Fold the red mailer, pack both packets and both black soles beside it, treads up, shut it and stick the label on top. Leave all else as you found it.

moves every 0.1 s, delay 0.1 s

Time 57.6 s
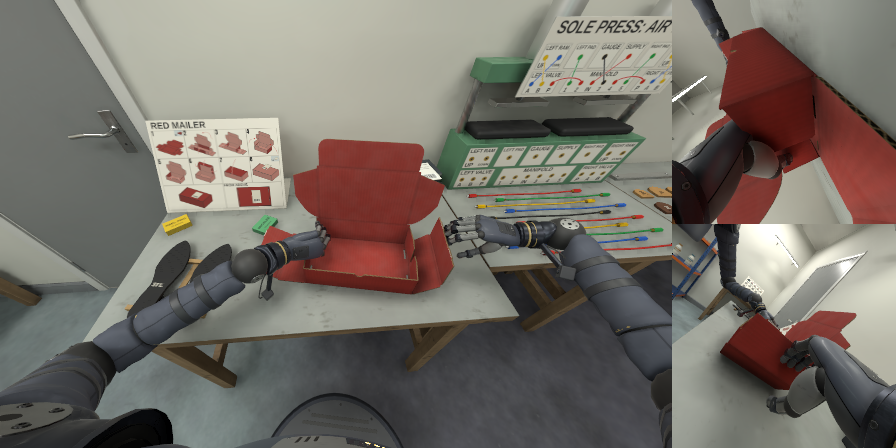C545 R576613336437576517424435509056t516511625i521582625m504582625r487583622l472584609e621593253 L486620354515535592401501515000t514458623i521447626m505446624r487453621l472451610e392608268 E506546

R467494508501500510500
R466498508500500507500
R465502509499500504500
R464505509499500499500e493505506
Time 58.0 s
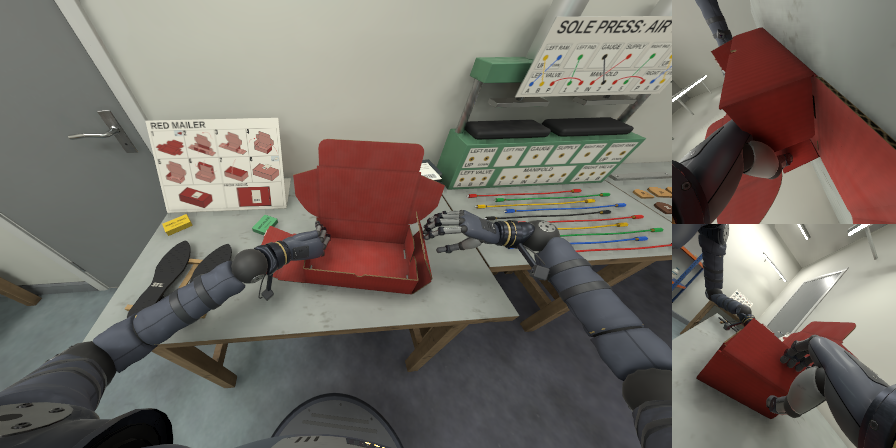C545 R562609337427566518434426508056t516511625i521582625m504582625r487583622l472584609e616599254 L486620354515535592401501515000t514458623i521447626m505446624r487453621l472451610e392608268 E506546

R466506509499501495500e496500507
R479505507
R492504505
hold
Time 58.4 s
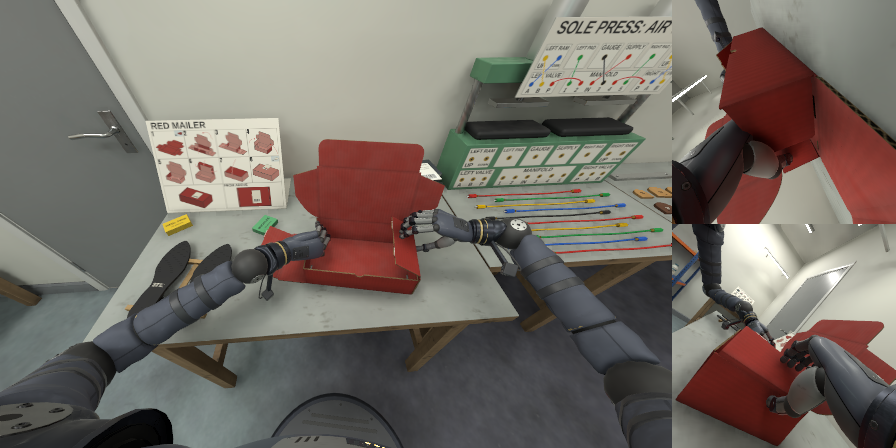C545 R549610339430569518431428509056t516511625i521582625m504582625r487583622l472584609e614600256 L486620354515535592401501516000t514458623i521447626m505446624r487453621l472451610e392608268 E506546

Rt499501500
hold
R498504505500500496500
R496506505501502488500
